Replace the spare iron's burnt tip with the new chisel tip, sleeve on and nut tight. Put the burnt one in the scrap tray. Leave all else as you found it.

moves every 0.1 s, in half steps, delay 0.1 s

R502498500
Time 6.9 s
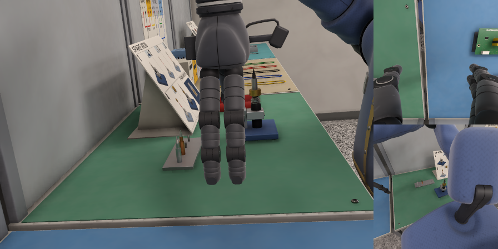C515 R508548389500600500482500402153t500408677i515590678m485590678e520444498

Re490512502
Re476530502
Re466542502
Re465546500
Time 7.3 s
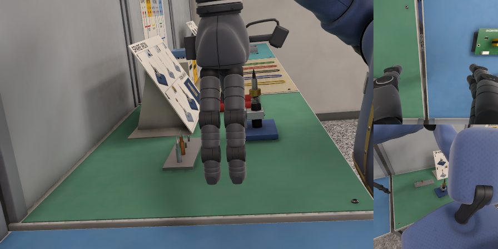C515 R509548389500600500482500402153t500408677i515590678m485590678e518447498

Re467546497
Re477536496
hold
hold
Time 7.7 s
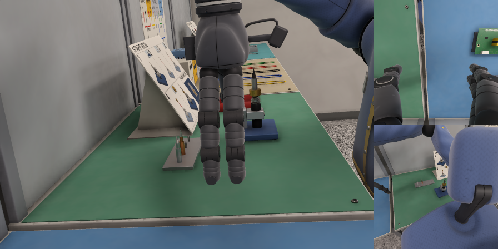C515 R508548389500600500482500402153t500408677i515590678m485590678e511456498

hold
R502498502 B498499498
B488495492
B473490484
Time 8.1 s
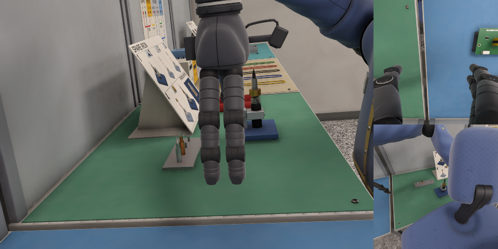C515 R509548389500600500481500402153t500408677i515590678m485590678e512456498

B460485476
B453482471
B452481470
B458484473
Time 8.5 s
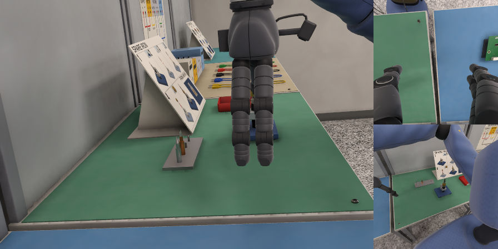C515 R523548402499600500474500403153t500408677i515590678m485590678e530456508

B468488480
B484493490
hold
hold
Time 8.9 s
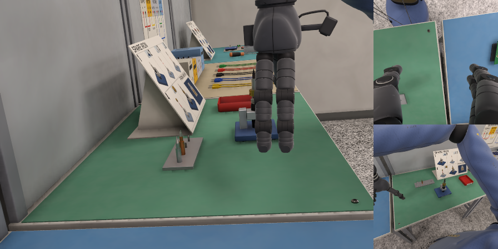C515 R530548410499600500470500405153t500408677i515590678m485590678e546456517

hold
hold
hold
hold
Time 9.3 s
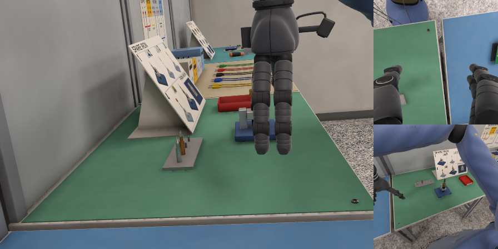C515 R530548409500600500470500405153t500408677i515590678m485590678e546456517

hold
hold
hold
hold
R504494524t500506500i500494500m500494500e508482525
